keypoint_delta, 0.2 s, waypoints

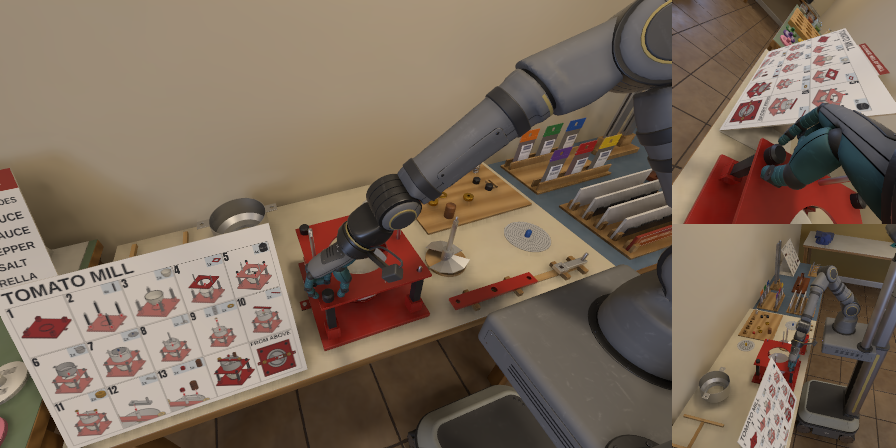R -43 474 329, -1 100 -1, -100 -1 -5, 20, tips 12 17 104, 13 62 105, 6 37 57. Base. Camera 1409, -4 68 73, 100 6 0

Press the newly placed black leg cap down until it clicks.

R500482500505501500496501499t500500500i500500500m500500505 B500500500
